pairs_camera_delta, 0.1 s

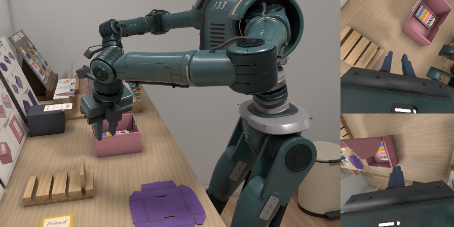R -177 -86 1365, 14 97 -21, -15 23 96, 0. L -157 45 998, -15 70 70, 82 -31 48, 26. Base. Camera 451, -5 -95 -30

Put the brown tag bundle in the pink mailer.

R: position x=+0 y=+0 z=+0 rotation rx=+0.0 ry=+0.1 rz=+0.1 grip=+1 | L: position x=-34 y=+34 z=-38 rotation rx=-3.7 ry=+14.6 rz=+7.5 | base forward=+0 left=+0 turn_left=+0.0
